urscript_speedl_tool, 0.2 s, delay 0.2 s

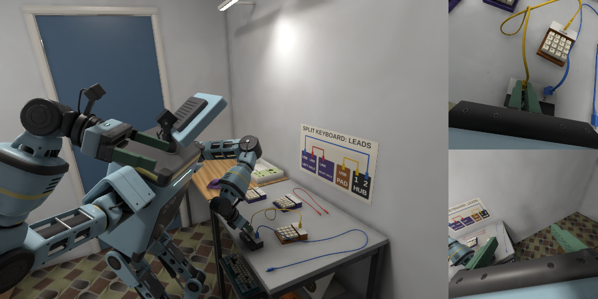R -148 146 460, 91 42 2, 3 -1 -100, 110. L 64 684 931, 57 78 28, 45 -1 -89, 8. Base. Camera 738, -2 31 95, 100 7 0

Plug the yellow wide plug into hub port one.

speedl(in_tool([0.000, 0.000, 0.000, 0.00, 0.00, 0.00]), a=5) # right
rq_move(0) # right
speedl(in_tool([0.017, 0.000, -0.028, 0.00, 0.00, 0.00]), a=5) # left
rq_move(255) # left
set_base([0.000, 0.000, 0.00])
